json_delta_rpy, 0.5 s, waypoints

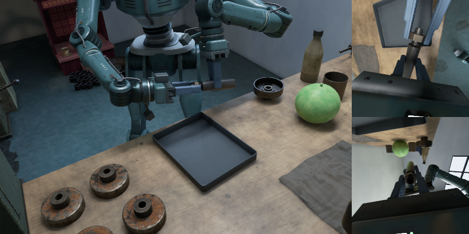R 519 188 993, -30 95 -12, -92 -32 -23, 30. L 497 247 991, 36 7 -93, -87 -33 -36, 27. Camera 1254 243 1445, -79 -13 -60, -10 99 -8

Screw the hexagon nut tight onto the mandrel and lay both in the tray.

{"right": {"position": {"x": -0.6, "y": -0.1, "z": 0.2}, "rotation": {"roll": -44.2, "pitch": 59.8, "yaw": -35.8}, "grip": 0.21}, "left": {"position": {"x": -1.0, "y": -0.3, "z": 2.6}, "rotation": {"roll": -0.3, "pitch": -0.5, "yaw": 0.1}, "grip": 0.00}}
